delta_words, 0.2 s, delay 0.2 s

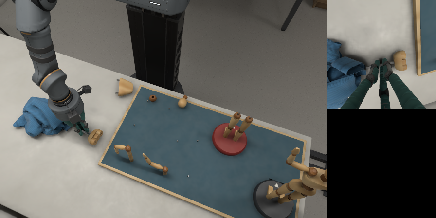R -302 873 395, 7 99 -10, 99 -6 9, 12. Base. Camera 891, 1 87 49, 100 -1 0

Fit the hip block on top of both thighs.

R up 5 close 12
